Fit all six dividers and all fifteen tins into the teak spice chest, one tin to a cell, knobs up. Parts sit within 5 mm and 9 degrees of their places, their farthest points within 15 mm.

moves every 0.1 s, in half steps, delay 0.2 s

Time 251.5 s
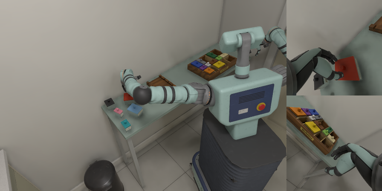C543 R674709562500600500442500581036t513515604i520564606m505563606e726713503 L447721502507599490558488419036t513485605i520436605m505437606e482657420

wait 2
L504498501
hold
L502496498
hold
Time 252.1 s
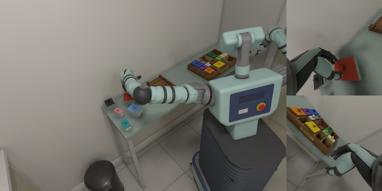C543 R674709562500600500442500581036t513515604i520564606m505563606e726713503 L448721502507599490558488419036t513485605i520436605m505437606e482657420

hold
L500506500t500496500i500503500m500503500
L500514500t500490500i500508500m500509500
L500518500t500486500i500512500m500512500
L502518500t500493500i500511500m500511500
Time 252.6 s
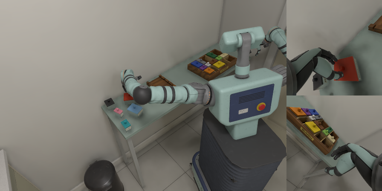C543 R674709562500600500442500581036t513515604i520564606m505563606e726713503 L447723502507599490558488419029t513482605i520439605m505440606e482657420

L502516500t500494500i500505500m500506500
L500512500t500497499m500502499
L500508498t501492497i500502499m500502498
L500504498t500497499i500502500m500501500
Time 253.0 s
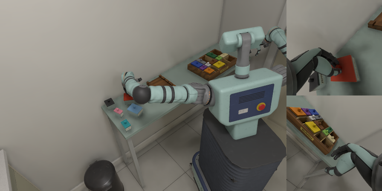C543 R674709562500600500442500581036t513515604i520564606m505563606e726713503 L447727503507599490558488419011t513473605i520449605m505450606e481658422

Lt500496499m500502500
Lt500492498i499503499m500504499
Lt501486496i499505498m500506498
Lm500505498
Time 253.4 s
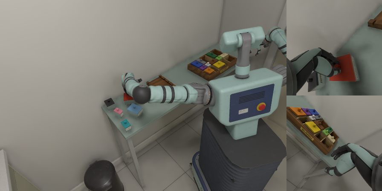C543 R674709562500600500442500581036t513515604i520564606m505563606e726713503 L447728503507599490558488419009t513472604i520450605m505451605e481658422

Lt502486495m500505497
L500498498498500498500t502483494i499506498m499507497
Lm499508496
L500494500i499507497
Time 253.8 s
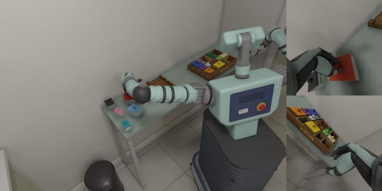C543 R674709562500600500442500581036t513515604i520564606m505563606e726713503 L447728503507599490558488419007t513471604i520450605m505451605e481658422

L500490500
L500474498
L504452499
L515428506502502500500
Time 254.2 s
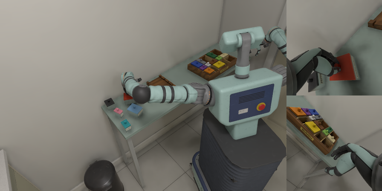C543 R674709562500600500442500581036t513515604i520564606m505563606e726713503 L447726503508599489558487419006t513469604i520450605m504452605e482658422

L532418516502506500500
L558434532500510500500
L579460544500514500500
L590480552502516500500i498509497
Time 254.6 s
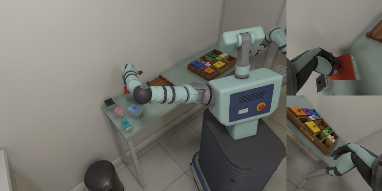C543 R674709562500600500442500581036t513515604i520564606m505563606e726713503 L455711507507599490554488417005t513469604i520449605m504452605e482656421

L594490552502518500500
L594490552502518500500
L594490550502518500500
L596492551502518500500t500486495i498510497
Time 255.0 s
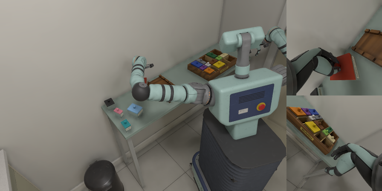C543 R674709562500600500442500581036t513515604i520564606m505563606e726713503 L475708519504599490543489410005t514469604i520449605m504452604e480658428

L596492553504518499500
L592492552504518499500
L592492550502518500500e498508578
L594490550502516500500e503508585
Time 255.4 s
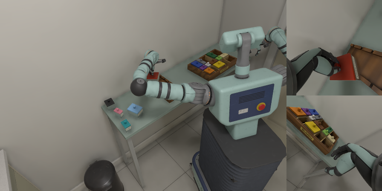C543 R674709562500600500442500581036t513515604i520564606m505563606e726713503 L496707532503600491530491405005t513469604i520449605m504452604e477661442

L594490550502516500500e509508588
L594492550502518498500
L594492550504518499500
L592492550504518501500
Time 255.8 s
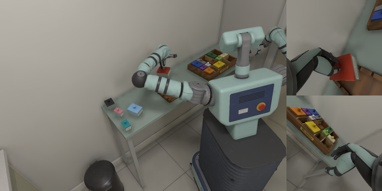C543 R674709562500600500442500581036t513515604i520564606m505563606e726713503 L517706544502600492517491402005t513469604i520449605m504452604e479663461

L592492550502518500500
L592490550502518498500
L592490550504518499500
L592492550504518499500
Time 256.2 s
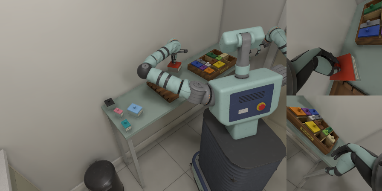C543 R674709562500600500442500581036t513515604i520564606m505563606e726713503 L537705556500600493504493400005t513469604i520449605m504452604e487664481

L592492550504516499500
L592492550504516499500
L590492552504518499500
L590490552504518499500t500487495i498511496
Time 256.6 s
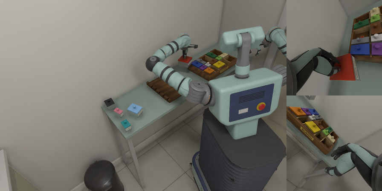C543 R674709562500600500442500581036t513515604i520564606m505563606e726713503 L558704568500600495490495401005t513469604i520449605m504452604e500666498

L590492550502518498500
L590492550504518499500
L590490552504516499500
L586494549504516499500
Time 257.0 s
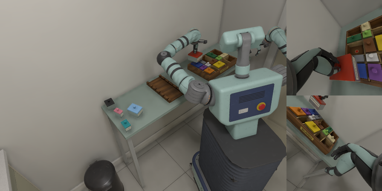C543 R675709562500600500442500581036t513515604i520564606m505563606e726713503 L579703580500600496477496403005t513469604i521450605m504452604e518667511

L583502547504516499500
L564522536504512499500
L541538523504508499500
R496496498500498500500 L519536512
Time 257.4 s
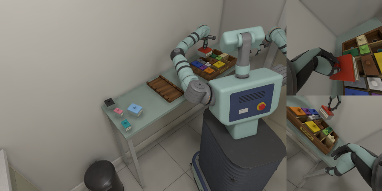C543 R675709562500600500442500581036t513515604i520564606m505563606e726713503 L598705591499600497466497406005t513469604i521450605m504452604e538671517

L502526502502502498500
R499496496500500500500 L496512498
hold
hold
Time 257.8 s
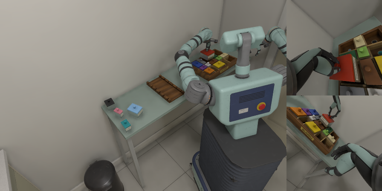C543 R674709562500600500441500581036t513515604i520564606m505563606e726713503 L600711593500600498463498407005t513469604i521450605m504452604e541675518

R500496498
hold
hold
L497496496
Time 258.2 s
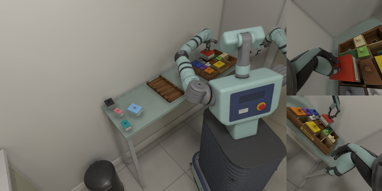C543 R675709562500600500441500581036t513515604i520564606m505563606e726712503 L600711593500600498463498407005t513469604i521450605m504452604e541675518

L495496495i497511495m501506497
hold
hold
hold
L497498496500496502500
